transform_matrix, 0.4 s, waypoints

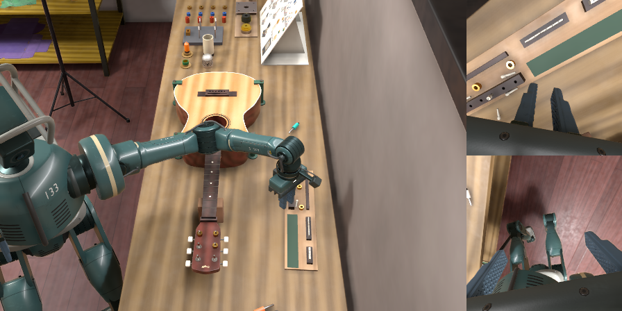R 324 -140 1132, 0 0 -100, 0 -100 0, 110. L 316 660 884, -1 0 -100, 26 -97 0, 21. Base. Camera 1218 14 2132, -64 34 -69, 48 88 -2
right matrix: 1.000 0.000 0.001 0.324 0.000 -1.000 0.002 -0.140 0.001 -0.002 -1.000 1.132; gripper: 0.110
left matrix: 0.967 0.257 -0.005 0.316 0.257 -0.967 0.003 0.660 -0.004 -0.004 -1.000 0.884; gripper: 0.021
base: 0.000 0.000 0.000

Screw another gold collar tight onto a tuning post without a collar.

left matrix: 0.539 0.842 -0.013 0.307 0.842 -0.539 0.007 0.716 -0.001 -0.014 -1.000 0.866
